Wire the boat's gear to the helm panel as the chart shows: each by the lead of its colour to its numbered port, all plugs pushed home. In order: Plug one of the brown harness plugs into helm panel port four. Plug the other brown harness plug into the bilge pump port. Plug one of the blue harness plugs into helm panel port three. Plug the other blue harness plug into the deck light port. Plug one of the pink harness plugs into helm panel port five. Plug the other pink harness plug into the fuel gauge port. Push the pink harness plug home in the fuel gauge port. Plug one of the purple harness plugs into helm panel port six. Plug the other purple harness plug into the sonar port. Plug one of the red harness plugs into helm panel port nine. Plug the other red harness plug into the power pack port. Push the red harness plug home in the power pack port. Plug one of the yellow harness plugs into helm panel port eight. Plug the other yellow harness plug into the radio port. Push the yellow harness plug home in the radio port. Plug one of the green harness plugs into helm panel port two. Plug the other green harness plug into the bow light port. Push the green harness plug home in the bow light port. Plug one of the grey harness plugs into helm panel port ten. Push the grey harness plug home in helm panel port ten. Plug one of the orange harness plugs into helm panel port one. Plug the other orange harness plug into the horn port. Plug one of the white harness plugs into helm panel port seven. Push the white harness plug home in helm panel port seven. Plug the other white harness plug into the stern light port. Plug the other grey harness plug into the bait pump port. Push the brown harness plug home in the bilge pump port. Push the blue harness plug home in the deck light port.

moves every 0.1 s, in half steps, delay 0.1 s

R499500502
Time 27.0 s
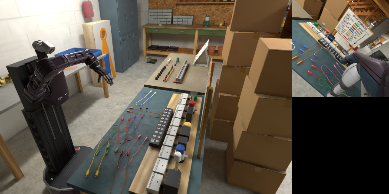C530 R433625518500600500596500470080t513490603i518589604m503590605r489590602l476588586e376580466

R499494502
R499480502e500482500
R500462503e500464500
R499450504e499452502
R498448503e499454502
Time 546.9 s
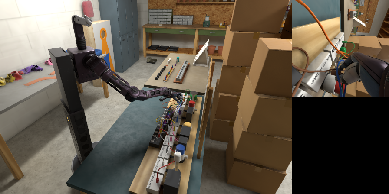C530 R571690553568566467545498589001t509529605i514549606m505538552r492535547l482535543e477645513

hold
R497498500
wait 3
R497502505495500497500
R495506511489500495500
R494508515482500494500
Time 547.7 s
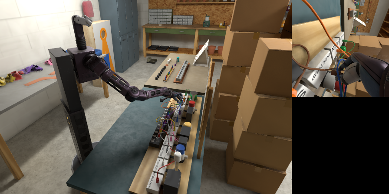C530 R571690553569564466545499589001t509529605i514549606m505538552r492535547l482535543e476646514

R496510517475500494500
R497510515473500496500
R497508510475500497500
R498504503481500499500
R498502496
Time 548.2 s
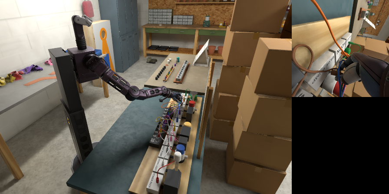C530 R571692556571554454545516588001t509529605i514549606m505538552r492535547l482535543e477648520

R497500493
R498500496498500499500
hold
hold
R497496500
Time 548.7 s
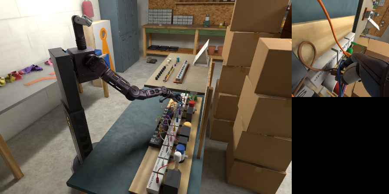C530 R571693555571552453545518587001t509529605i514549606m505538552r492535547l482535543e477648520

hold
hold
hold
R493500503498498489500
R489504502493496478500
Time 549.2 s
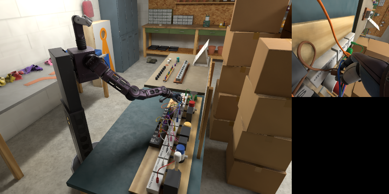C530 R571693555571552453545518587001t509529605i514549606m505538552r492535547l482535543e476648520

R486506502493496473500
R489504502496496475500
R492502501497498480500
R493502500499498487500
hold
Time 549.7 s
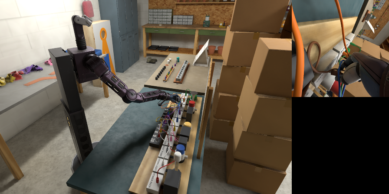C530 R569693555581535453546513588001t509529605i514549606m505538552r492535547l482535543e470655521

R497500500500500497500
R499498502
hold
hold
hold
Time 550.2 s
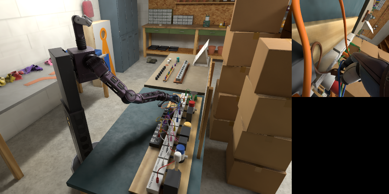C530 R569694555582534453546512588001t509529605i514549606m505538552r492535547l482535543e469655521

R498498499502500504500t506523491i504478490r499501499
R500498500504500508500t506524490i504477489
R501498498506500512500
R503498500508502516500
R504498498509502519500
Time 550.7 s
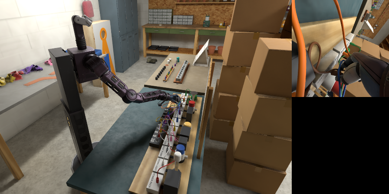C530 R570694555578542454545511588001t509529605i513549606m505538552r491536547l482535543e472653520

R502498497510502517500
R503498495511502515500
R502500497512502514500
R501502496509500511500
R500502497505500506500
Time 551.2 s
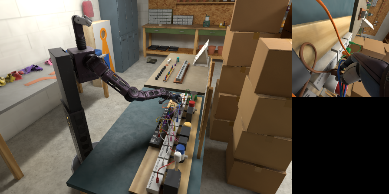C530 R571694555572556458545509589001t508530604i513549606m505538552r491536547l482535543e476648518

hold
hold
hold
hold
R499504494510500503500t507524490i505476488
R499506492519500504500t507525490i505475488
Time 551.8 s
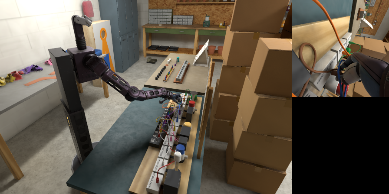C530 R571694555571557459545508589001t508530604i513549606m505538552r491536547l482535543e476648517

R498508486521500505500
R496510485518502506500
R496514485512502504500
R496518488
R495520489499500502500
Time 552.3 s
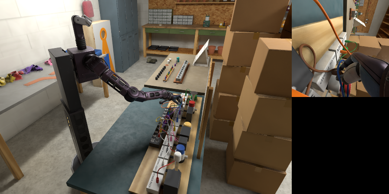C530 R571695553570564469545495589000t507531604i513550606m505538553r491536547l482535543e476647514

R494520491
R496518492
R494516491
hold
R496516492
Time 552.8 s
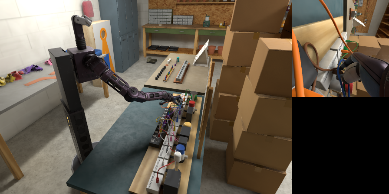C530 R571696552570564469545494589000t508533604i513553607m505538553r491536547l482535543e475647514

hold
R495516494
R496514495t507521491
R498506499t506513495i504479492m500500502r500500501l500500501
R499498504t505498499i501495497m500499506r500498505l501498503
R499498504t504488500i499505498m500499508r500498507l501498506
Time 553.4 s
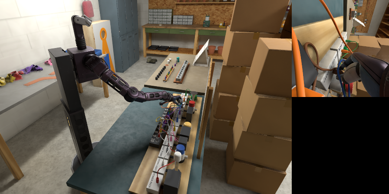C530 R571695552570565469545495589000t509533604i515553607m505538554r491536547l482535544e476647514

Rt503487501i497507499r500499506
Rt502487501i498508500m500500506
R496496502t501491500i499506500r500500502
Rt501494500m499500503l500500501
hold
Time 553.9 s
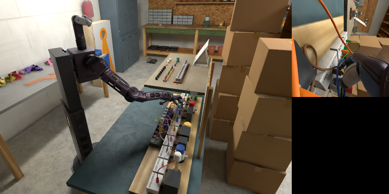C530 R571696552569565468545496589018t513517604i512560605m505537564r491534555l482533549e476647514

R496496502i500502500
R485486507t500507499i501495499m500500498
R472472512t500517497i502486497r500500498l500500498
R460458518t501524494i503479494m501500497l501500498
R452448520m500500497r500500498
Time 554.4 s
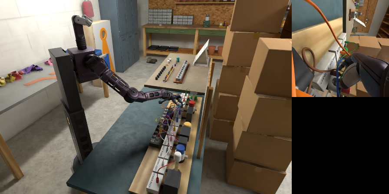C530 R568692554569565468545496589005t513526603i514551603m505537562r491534554l482533549e473648510

R443442521t499489502i498512503m500500501r500500502l500500501
R434436517m500500501r500500502
R423442502503506507500t499486503
R414452483507512515500t500491502i500508501l500500501
R418470464512516521500t500485501i500514500
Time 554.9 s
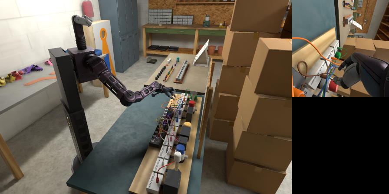C530 R551678557566567467547496588014t513521604i513559605m505537562r491534555l482533550e468647498

R427488451516520526500
R439500444516524529500
R445506446518524530500
R448508448519524528500
R450508450520524527500
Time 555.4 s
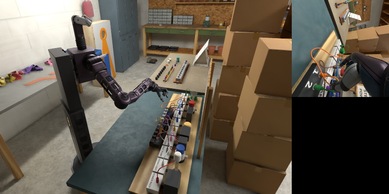C530 R534676544543584469563496577035t512507605i513572605m505537562r491534555l482533550e461641484

R452506451521524525500
R454506450523524523500
R456506451524524522500
R456506454524524522500
R455508456525524523500
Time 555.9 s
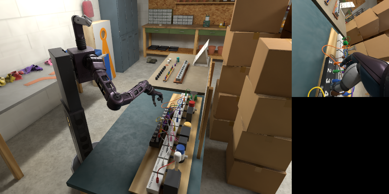C530 R521678532519596481579497562035t512507605i513572605m505537562r491534555l482533550e451636473

R456508454527524521500
R456508454526524519500
R456506454527524517500
R456508454528524515500
R456508454530522514500
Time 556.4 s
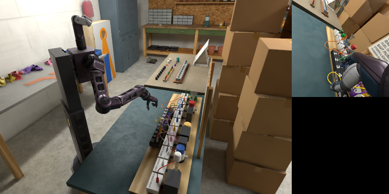C530 R509680521501600504590498543035t512507605i513572605m505537562r491534555l482533550e433638467

R456508454528522513500
R455508453528524513500
R455510453529524511500
R453510452530524509500
R453510452531524508500e420518519
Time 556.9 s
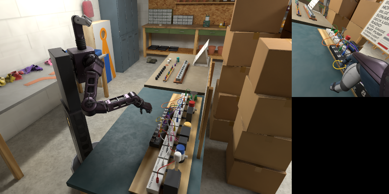C530 R496683508494594533598499521035t513507605i513572605m505537562r491534555l482533550e413640466

R450510452533524506500e421524528
R449512454534522504500e425520530
R447512450532522503500e430524536
R445512446532524503500e435530547
R442512447530522502500e442526547
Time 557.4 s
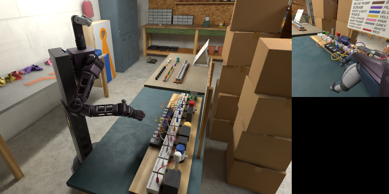C530 R484685497500582557600499502035t512507605i513572605m505537562r491534555l482533550e393646476

R446512449529520501500e452514537
R449512451526520499500
R453512456523516499500
R461508465518512498500
R477504481
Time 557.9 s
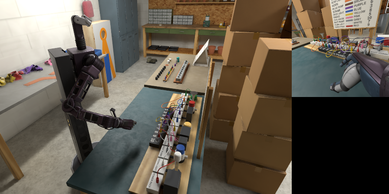C530 R471687484512566574599500485035t512507605i513572605m505537562r491534555l482533550e384649483

R492502494
hold
hold
hold
hold
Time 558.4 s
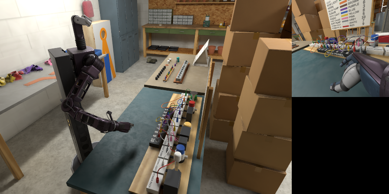C530 R469687482513564575599500483035t512507605i513572605m505537562r491534555l482533550e383649484

R502500504
hold
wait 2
R518496513492496501500t500511500i500489500
R535490523483490503500t500503500i500495500
R547486531476484503500t501511499i501489499m500500498r500500499l501500498
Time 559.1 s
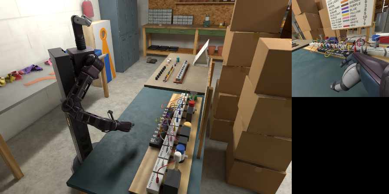C530 R473687484510568572599500486026t513512605i513565605m505537562r491534555l482533550e385648482

R550484533472482502500t500503499i500495500m500499500r500500501l501500500
R551484536467480501500t500503499m500500501r500500501
R551484536466480500500t500501500i500499500m500500501r500500501l500500501
R547486534467480498500t500511499i501490498m500500499r500500498l500500499e550492474
R546486532468478497500t500502500i500497500m499500500r500500499l500501500e554506487
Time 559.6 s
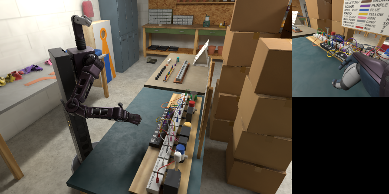C530 R485684491498586551600500504016t513518604i513558605m505537562r491534555l482533550e396644473

R543486533468478497500t501509498i501491498m500500499r500500498l500500499e555504488
R541488532468480497500t500496501i499506501m500500501r500500501l500500501
R540488531467480494500
R541488529466478493500
R538488529467478491500
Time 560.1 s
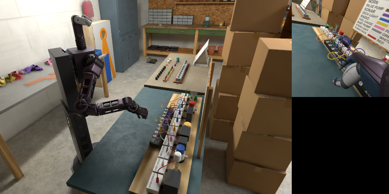C530 R495681498495597524597500523017t513519605i513560605m505536562r492534555l482533550e410643469

R538490529470480491500
R535490530471480489500
R536490528469480488500
R536490528469480488500
R535490530470478486500
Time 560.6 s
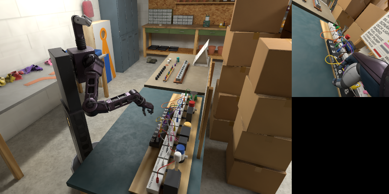C530 R505679504502600496592500540018t513518605i513561605m505536562r492534555l482533550e423641467

R536490528472478485500
R537492527472478485500
R537492524473480483500
R538494522472480480500
R539494521473478479500
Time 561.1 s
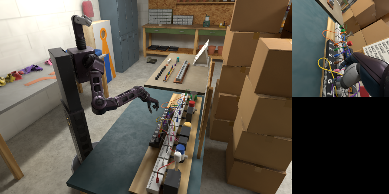C530 R516677509519595473582500557018t513518605i513561605m505536562r492534555l482533550e435638468

R542494517475478480500
R544496517475478480500
R545498512476480478500
R549498508477480477500
R551498504479478475500
